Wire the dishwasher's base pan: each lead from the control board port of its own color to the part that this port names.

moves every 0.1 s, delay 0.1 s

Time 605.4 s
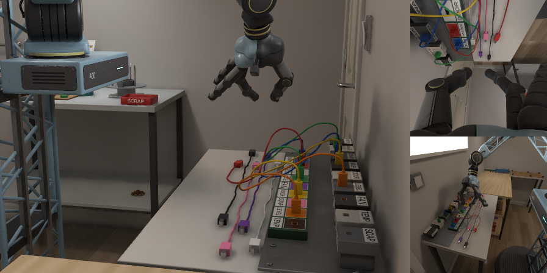C513 R535549578516586549404501529028t500473676i530625657m500524678r470625657e439433491

R470539518500503501500
R473545517499503501500
R475546515499503500500
R480546513499503500500
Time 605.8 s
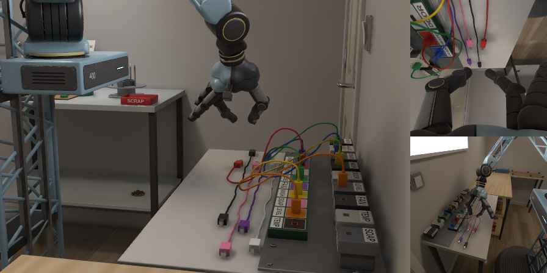C513 R523566585517586548406501533028t500473676i530625657m500524678r470625657e444430495

R486543509
R496536505499502501500
R503528501
R508516499
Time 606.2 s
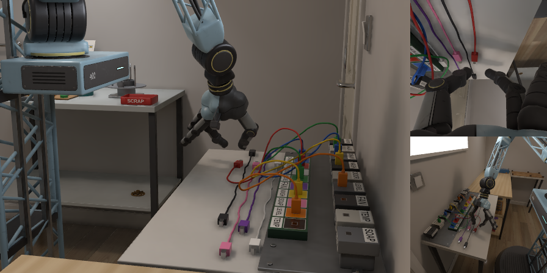C513 R518581589519586547407501536028t500473676i530625657m500524678r470625657e459431502

R508507498499500500500
R506502498
hold
hold
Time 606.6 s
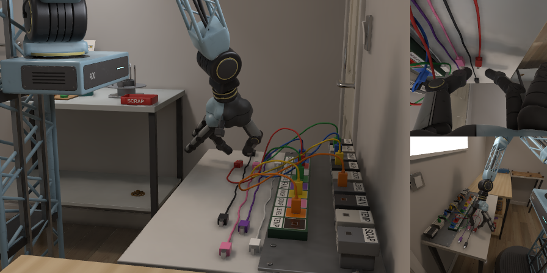C513 R521586588519586547407501536028t500473676i530625657m500524678r470625657e464433503

hold
hold
R498504501
R496509502499501500500
